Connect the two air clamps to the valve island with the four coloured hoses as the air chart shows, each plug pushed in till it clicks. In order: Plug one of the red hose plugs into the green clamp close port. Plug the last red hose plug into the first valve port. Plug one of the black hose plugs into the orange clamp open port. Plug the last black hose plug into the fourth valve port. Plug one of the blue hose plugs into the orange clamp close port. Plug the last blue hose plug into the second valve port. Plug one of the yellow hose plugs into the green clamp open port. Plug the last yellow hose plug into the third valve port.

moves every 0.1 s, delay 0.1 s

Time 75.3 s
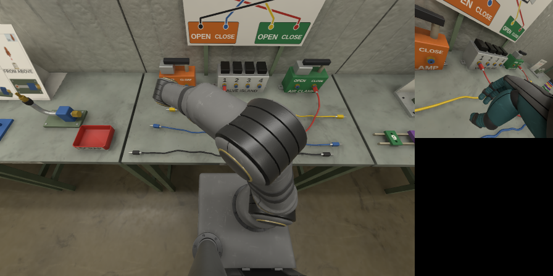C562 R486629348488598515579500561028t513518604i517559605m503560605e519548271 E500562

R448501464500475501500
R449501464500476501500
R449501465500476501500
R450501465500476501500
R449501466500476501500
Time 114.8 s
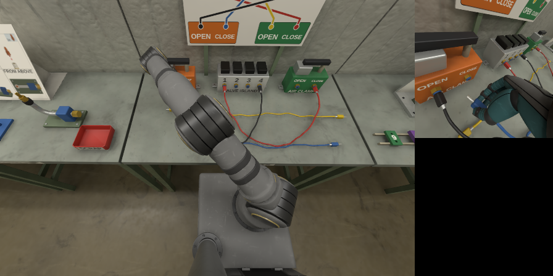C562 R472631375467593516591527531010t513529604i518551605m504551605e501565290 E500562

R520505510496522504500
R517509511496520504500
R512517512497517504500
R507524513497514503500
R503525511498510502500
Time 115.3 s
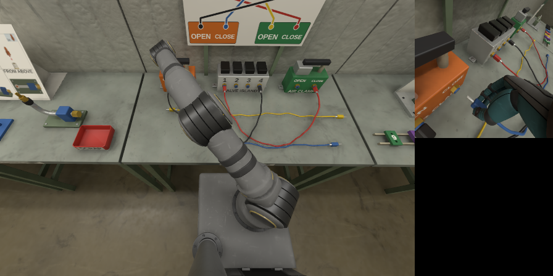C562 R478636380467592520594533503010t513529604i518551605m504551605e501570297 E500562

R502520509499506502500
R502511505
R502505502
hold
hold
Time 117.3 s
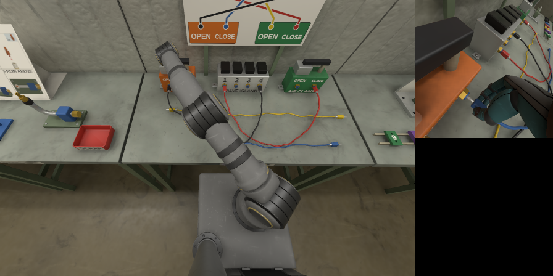C562 R478642385466593517594534499010t513529604i518551605m504551605e501578304 E500562

R501499505
hold
Rt503519492i499488495m500492496
Rt504522491i499486495m500491496
Rt504524489i499485494m500490495
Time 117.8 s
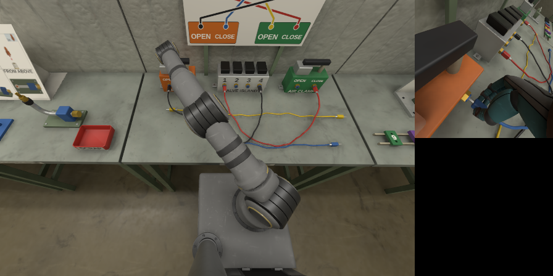C562 R478642386467593517594534499010t513529603i518551604m504551605e502580306 E500562

Rt505526488i499484493m500489495
Rm500490495
hold
R501499502t506531483i500480491m501488494
R501500504t506532483
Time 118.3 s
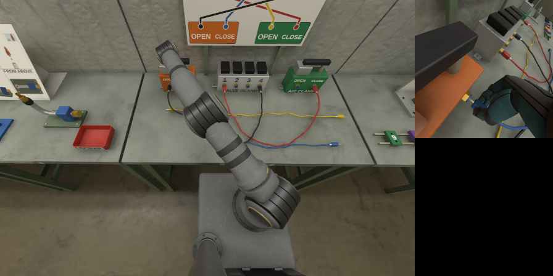C562 R478641386466593517594534499009t513529603i517550604m503551604e502580306 E500562

R501500506t506533482i500478490m501486494
R501500506i498478489
R501499506m500486493
R501499505
R502500506
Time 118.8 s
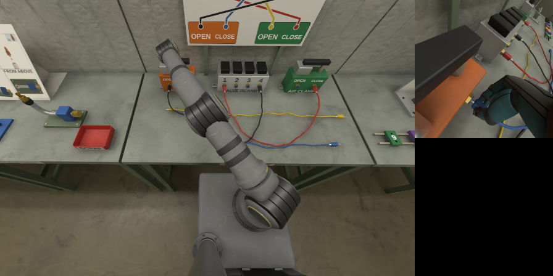C562 R478641388467593517594534499009t512529604i516550605m502550605e502582308 E500562

R502500506
R502500506
R501500507
R501500507
R501500508
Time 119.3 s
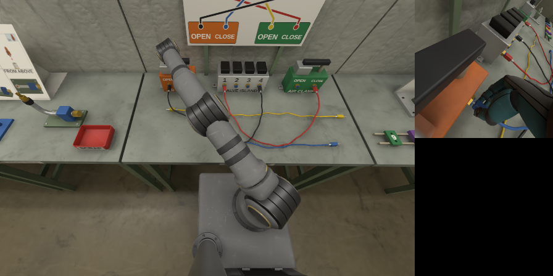C562 R478641390467593517594534499009t511529604i515550605m501550605e503584309 E500562

R501500507
R501500506
R501500506
R501500506
R501500504
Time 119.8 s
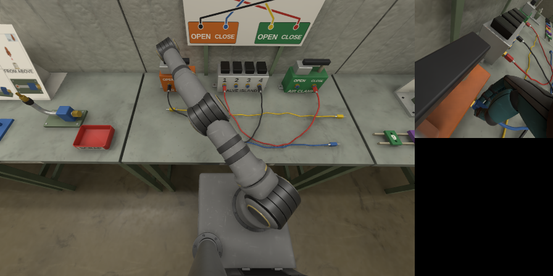C562 R478641390467593516594534498009t510529603i515550605m501551605e503585311 E500562

R501500501
R501500499m503485492
R501500496
hold
hold
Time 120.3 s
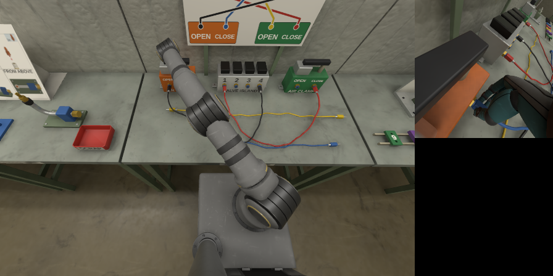C562 R478641389466593517594534499008t512529604i516550604m500550604e502583308 E500562

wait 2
Rt504524490i501486495m504491496
Rt501506498i500497499m501498499
R501500498t500499500i500501500m499500500
Rt500499500i499501500m498501500
Rt500499500i499502500m499502500
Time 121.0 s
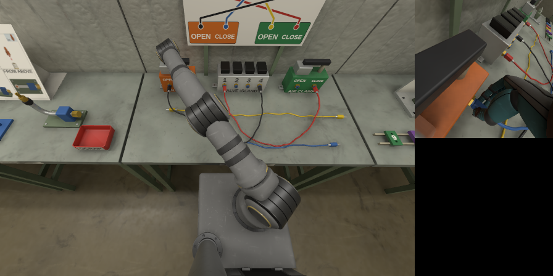C562 R478642389466593517594534499012t513526604i516551605m500551605e502582308 E500562

Rt500498500i500502500m499502500
Rt499493500i500507500m500507500
Rt500492500i501508500m502508500
Rt500494500i502506500
Ri502502500m502503500
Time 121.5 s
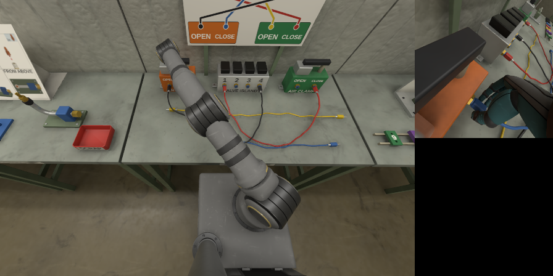C562 R478642388466593517594534499026t512520604i516559605m500558605e502582308 E500562

R502496499m503501500
R506486495
R509475486500498501500
R511468471499493502500
R515469460498488503500e510447458
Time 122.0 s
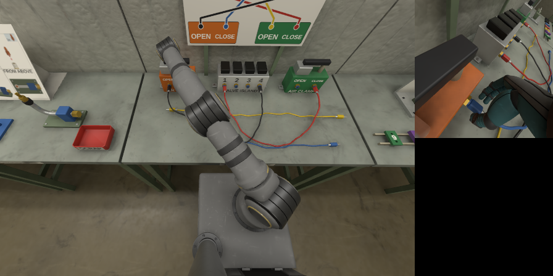C562 R479637386466592517594535500029t512518604i517560605m503560605e503574303 E500562

R530477461496483504500e520447459
R547486469496481505500
R561493481495480505500
R567498489496480505500
R569500494496481505500
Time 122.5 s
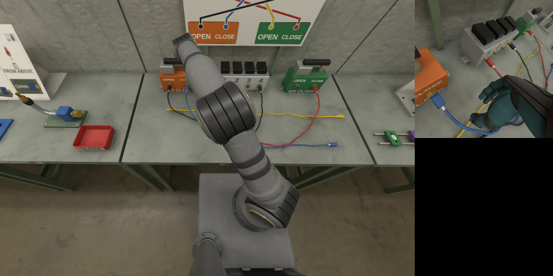C562 R495629373457590503589541521029t512518604i517560605m503560605e515555290 E500562

R571501495496481505500
R571500495496482504500
R570500494497481504500
R569500492498481503500
R568501489498481502500
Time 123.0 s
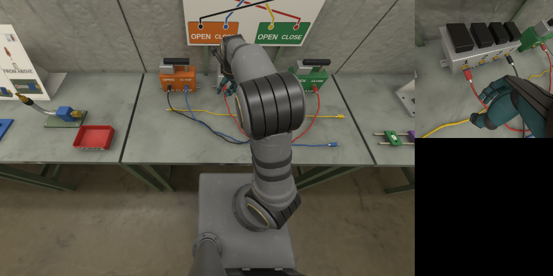C562 R527629369452587485576549543029t512518604i517560605m503560605e529550289 E500562

R568501487499481500500
R567500484500481498500
R566500481502481497500
R565500478503480496500
R564500476504480495500
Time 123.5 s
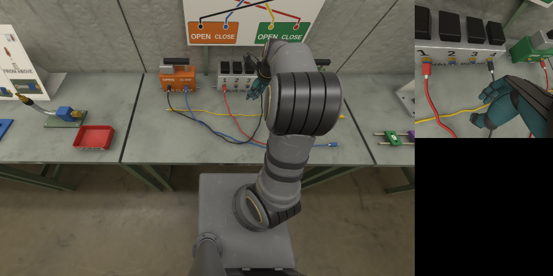C562 R552630363459587474563548561029t512518604i517560605m503560605e538548286 E500562

R562500474504480494500
R561500472505481493500
R560500469506481492500
R560500467508481491500
R559500466509481490500
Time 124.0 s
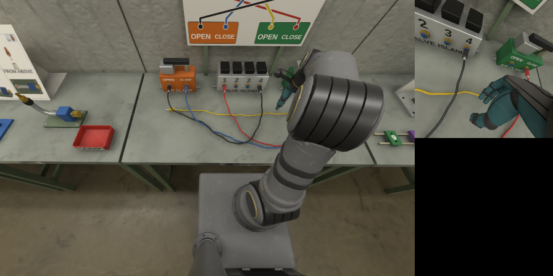C562 R578630352475592471547538580029t512518604i517560605m503560605e545545280 E500562

R558500464509481490500
R557500463509481489500
R557501462509481489500
R556501462510481489500
R556501463510481489500
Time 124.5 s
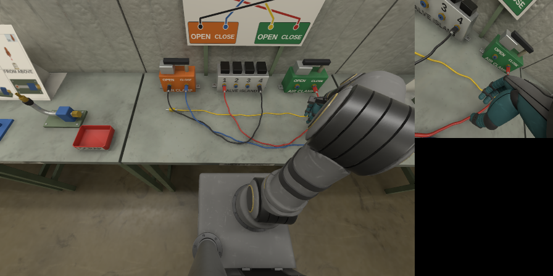C562 R603630337495598480527520594029t512518604i517560605m503560605e549544274 E500562

R554503464510481489500
R550509467509482489500
R542516472509483490500
R529523481507486491500
R517525489506489493500
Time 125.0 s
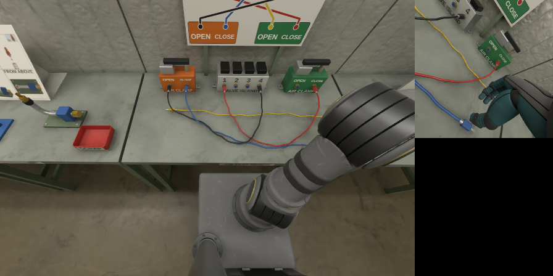C562 R624634323512599495504504600029t512518604i517559605m503560605e557547279 E500562

R507518495
hold
R500502500
hold
hold
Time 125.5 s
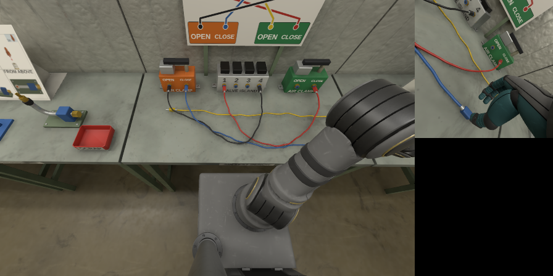C562 R627639321517598501497500600029t512518604i517559605m503560605e560548281 E500562

R500500501
hold
R499501501500499500500
hold
R499501501
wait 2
R503510502
R505519502500499500500e511510516
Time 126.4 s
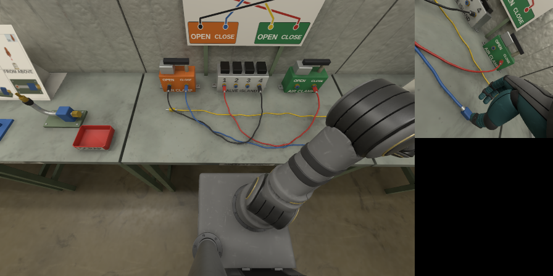C562 R627640322517598501496500600029t512518604i517559605m503560605e561549282 E500562

R507526503500498500500
R506526502
R505524501
R504520500
R503513500
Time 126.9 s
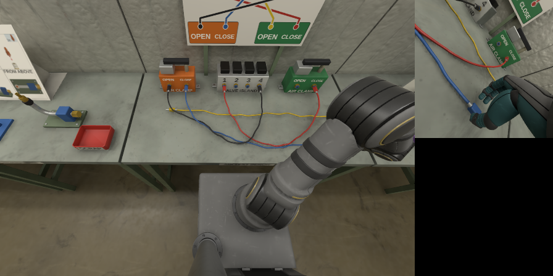C562 R629650322517599501494500600029t512518604i517559605m503560605e566554289 E500562

R501506501
hold
hold
hold
Rt500505500i500496500m500495500
Rt500510500i500490500m500490500
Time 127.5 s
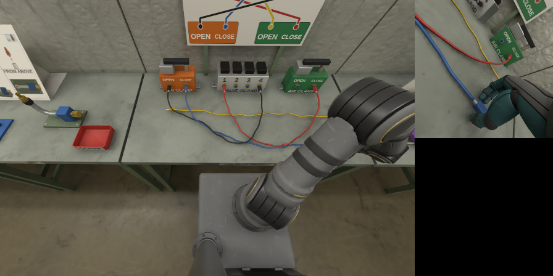C562 R630652322517598501494500600028t512519604i517559605m503560605e567554289 E500562

Rt501504500i500498500m500499500
Rt502516495i500490497m500496498
Rt503527488i499483493m500492496
Rt504533483i499478490m500487495
Rt504529485i499478490
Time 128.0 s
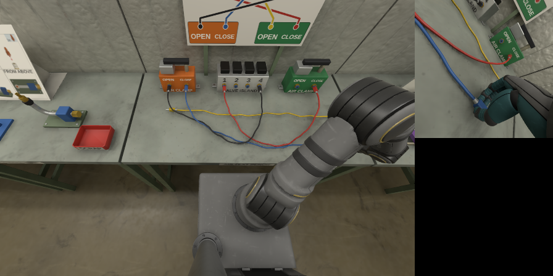C562 R630652322517598501494500600009t513530602i517552604m503553604e567554289 E500562

hold
R500493503500498500500m501490496
R500480507500495500500t504529484
R497467514500491500500t504530484
R491458521500487500500
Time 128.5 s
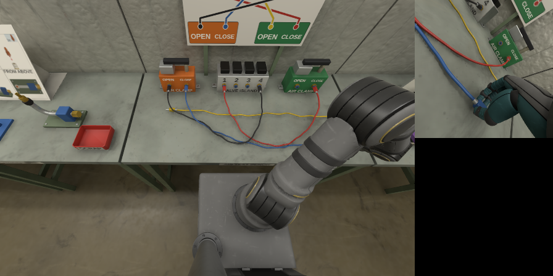C562 R630647324517598502490500599009t513530603i519551604m503553604e566553288 E500562

R479460529500483500500
R464469536500480500500
R452481541499478500500t504528485i498480491
R445488543499477500500
R443491543500476500500
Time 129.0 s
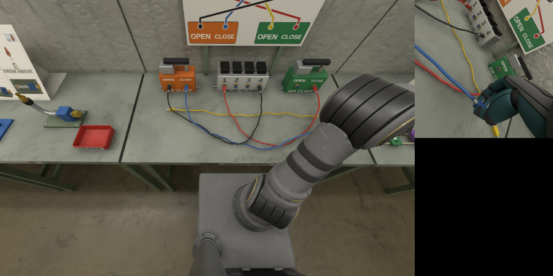C562 R615635339517598506462501593009t513530603i514552604m503551604e558549285 E500562

R442492543500476501500
R441492542500476501500t503527486m501493497
R440493540500476501500
R438494537500475500500
R438496534500475500500
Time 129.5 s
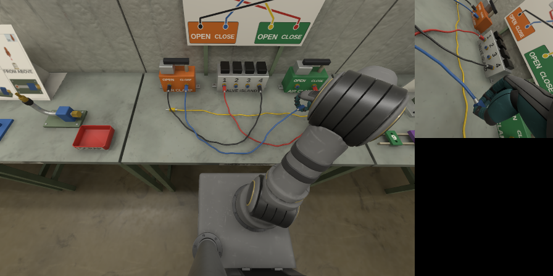C562 R587632357513598512430501571008t514530603i513551604m503551604e553549287 E500562

R437497532500475500500
R436498529500475501500
R435498525500475501500t502526486
R435499521500475501500
R435500519501475501500e486505514
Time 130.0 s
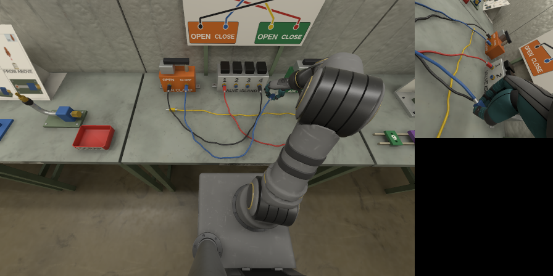C562 R563631368508599515411501545008t514530603i513551604m504551604e549550291 E500562

R435501518500475500500
R438503517500476500500t501526486i503479490
R445506516500477500500
R458513515500480501500
R475522515501483501500t502526487i497482492
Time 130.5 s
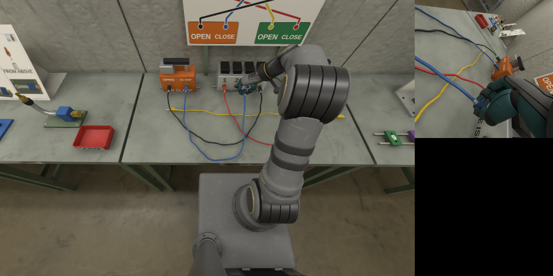C562 R538633375503599517401501512009t511530603i521550604m504553605e544554298 E500562

R488526514500487501500i496485493m499490495
R497523511500491500500
R500516507500495500500t506526487i502481491m500490496
hold
hold
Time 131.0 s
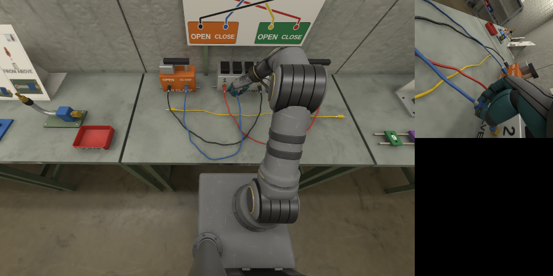C562 R535642379500599517400501499009t510530603i514551604m503552604e544560306 E500562

R500500500
Rt506527486
hold
hold
hold
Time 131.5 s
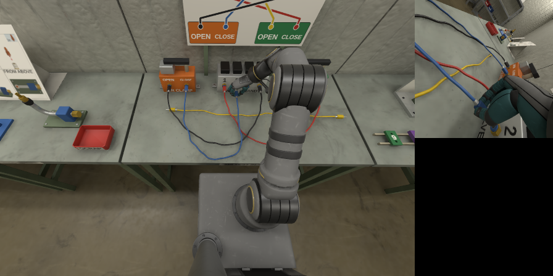C562 R535642379500599517400501499009t512530603i514551604m503551604e544560306 E500562

R501499500
R501499499
hold
hold
hold
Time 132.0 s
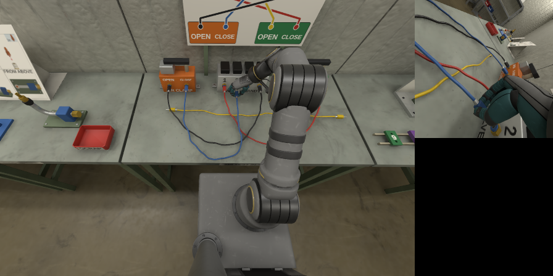C562 R535642378500599517400501499009t512530603i514551604m503551604e544560306 E500562

R502499503497499500500t503527487i503480491m500493497
R503499506493499500500
R503499509
R502500509t503526487i500482492
R501500507
R501500505t504525488i501483492m501493497
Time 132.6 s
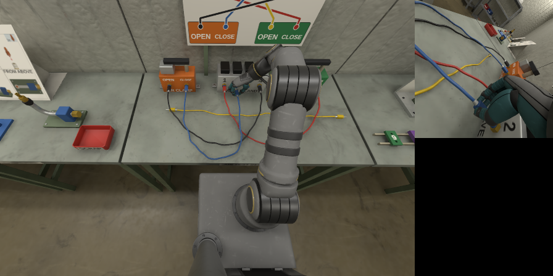C562 R536642381500599511400501498009t511529603i514551604m502552604e545564310 E500562

R500499504i504481491
R500499504
R500499504i500483493
R501500504t504526487i504480491
R501500504
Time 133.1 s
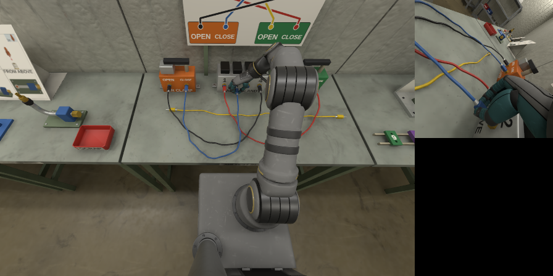C562 R536641383500599511400500498009t512529603i514551604m503551604e545565311 E500562

R501500505
hold
hold
hold
R501500494
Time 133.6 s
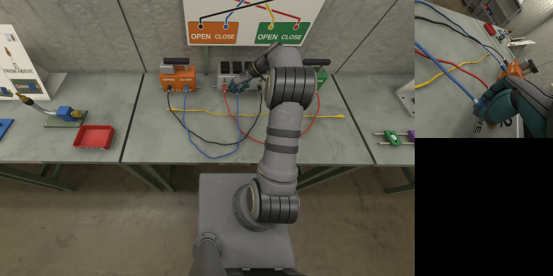C562 R536642383500599510400500498009t513530603i514551604m503551604e545565312 E500562

R501500484
R500500478
R500499479
Rt502526487i503479490
R500499497
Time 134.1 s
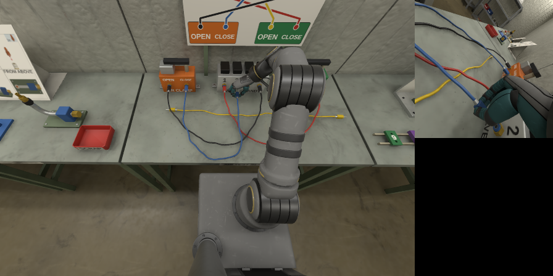C562 R536642377500599511400500498009t512530603i514551604m503551604e545560307 E500562

R501500504
R500500507i500481491m500492496
Ri500482492m500491496
R500499503t504525488i498485494
Rt507527487i494487494m501487496
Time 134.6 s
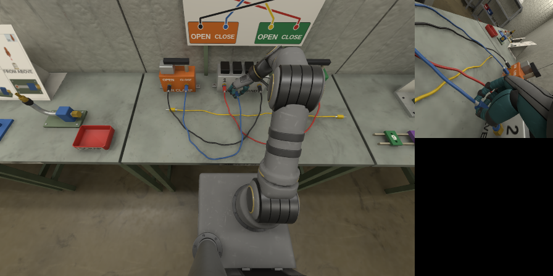C562 R536642378500599511400500498006t508531602i523545603m502554605e545561308 E500562

hold
Rt508523490i496487494m502488496
Rt507516494i497490496m502490496
Rt506514496i497491497m501490497
Rt506513496i499491497m501492497
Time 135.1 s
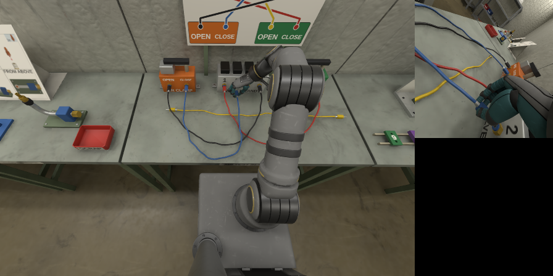C562 R536641378500599511400500498008t508530603i519549605m503553605e545561308 E500562

R501500501499501500500t506513496i499492497
R500501503497504500500t505512497i499492498m501494498
R500502505496507500500t505511497i499493498
R500503507496508501500t505510497i499494498
R500502507497507501500t504510497m500495498
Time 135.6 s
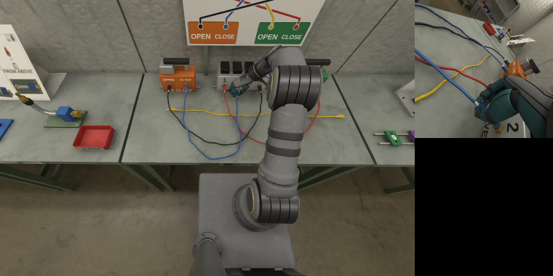C562 R536642379501600507400500504009t509529604i519549605m504552606e545563309 E500562

R501501506t504508498i499495498
R500500505499502500500t504507498
R500500504i499496499m500496499
R500499504
R501500504
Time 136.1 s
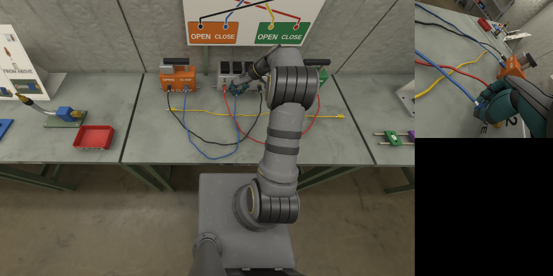C562 R535643381501600505400500508010t511528604i518550606m503551606e545564311 E500562

R501499504
R501500505t502507498
R500500504
Rt502506499
hold
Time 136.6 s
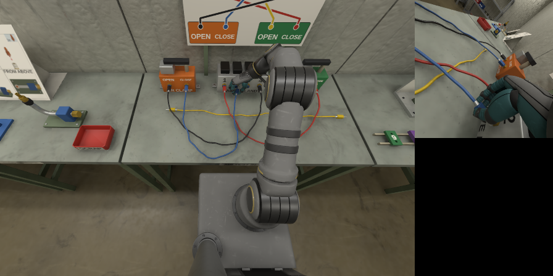C562 R536643383501600505400500508010t512528604i518550606m503551606e545565312 E500562

hold
Ri499496499
Rt501506499
R501499498m500498499
R500499490t501505499i500497499
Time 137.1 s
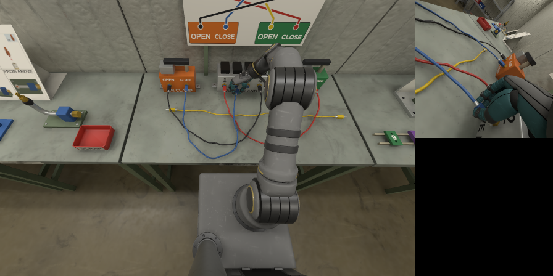C562 R536643383501600505400500508010t511528605i518550606m503550606e545565312 E500562

R500499481
R500500477t501504499
R500499479
hold
R500499497
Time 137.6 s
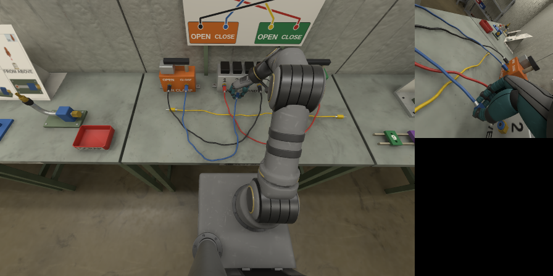C562 R535642376501600506400500508010t511527605i518550606m503551606e544560307 E500562

R501500504
R501500507
Rt501504499
R500500503
hold
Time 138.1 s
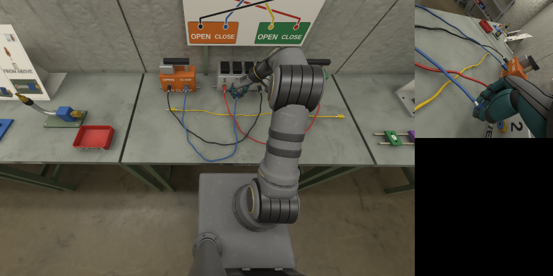C562 R536643377501600505400500508011t511527605i518550606m503551606e545561308 E500562

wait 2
R500499501500498500500
R500499502500495500500
R500498503500493500500
R500499504500491500500
R500498504500491500500e497509508
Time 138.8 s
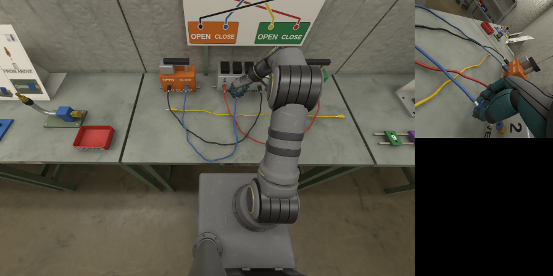C562 R535642378500600505400500501011t511527605i518550606m503551606e545563309 E500562

R499499504500491500500
R499499504500492500500
R499499503500493500500
R500499502499495500500
hold
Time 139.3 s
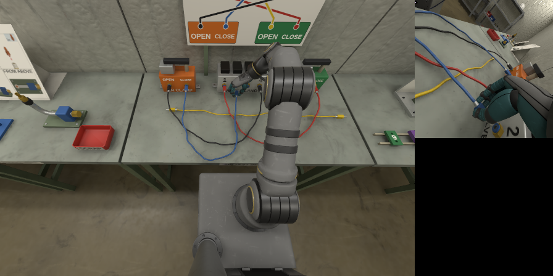C562 R535642380500600505400500490011t511527605i518550606m503550606e544566312 E500562

hold
hold
R500500501500498500500
R500500503
R500500504500497501500
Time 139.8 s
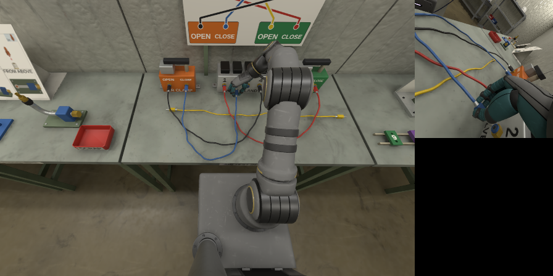C562 R535642380500600505401500487011t511527605i518550606m503550606e544567313 E500562

R501499505
R501499504
R501499504
R500499504
R500499504
